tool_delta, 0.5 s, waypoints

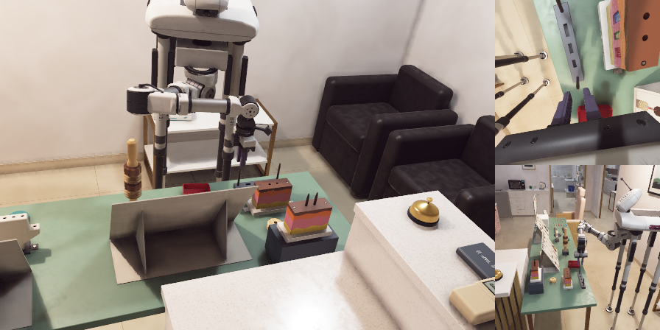R 88 929 1441, 0 100 0, 36 0 -93, 22. Base. Camera 1061, 7 55 83, 99 -12 0

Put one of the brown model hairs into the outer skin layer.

R500501556 B500500500
